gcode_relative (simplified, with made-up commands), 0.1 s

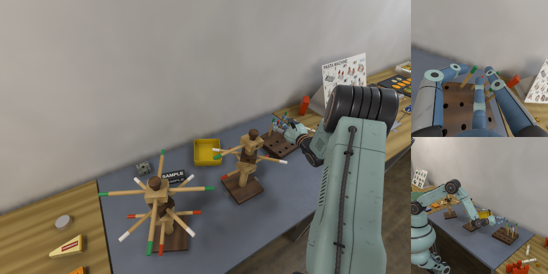R 503 -489 175, 95 -28 -15, -28 -96 3, 30, tips 0 -32 146, 14 13 156, -15 8 156. Base. Head -29 42. Camera 46 170 730, 65 -35 -67, -48 -88 0

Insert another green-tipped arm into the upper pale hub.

G91 G1 X6.5 Y-2.4 Z-6.4 A-0.7 B-0.2 C0.7 S29.1
